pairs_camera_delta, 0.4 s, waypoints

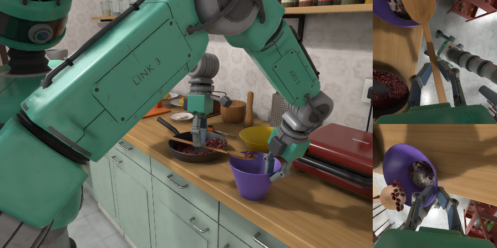R 217 127 732, -17 79 59, 50 59 -63, 7. L 37 52 818, -3 100 6, -40 5 -91, 16. Base. Camera 469, -2 -94 -34

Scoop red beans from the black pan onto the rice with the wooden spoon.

R: position x=+0 y=+0 z=+0 rotation rx=+0.1 ry=+0.0 rz=+0.1 grip=-7 | L: position x=+2 y=-13 z=-7 rotation rx=-10.0 ry=-7.4 rz=+12.8 grip=-16
